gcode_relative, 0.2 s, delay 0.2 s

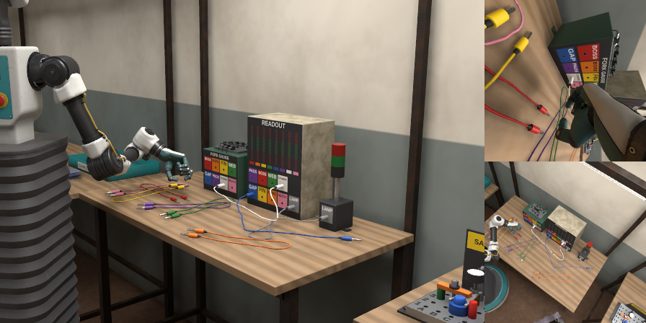R 309 -498 920, -53 -37 -76, 56 -83 0, 12, tips 17 28 107, 17 66 108, 6 43 75, -10 40 66, -21 39 59. Base. Camera -1684 -1010 1435, 97 14 -21, 14 -99 0

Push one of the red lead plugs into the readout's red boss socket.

G91 G1 X-0.5 Y0.1 Z0.2 A0.0 B0.0 C0.0 S12.3
M100 (base) -0.1 -0.4 0.0
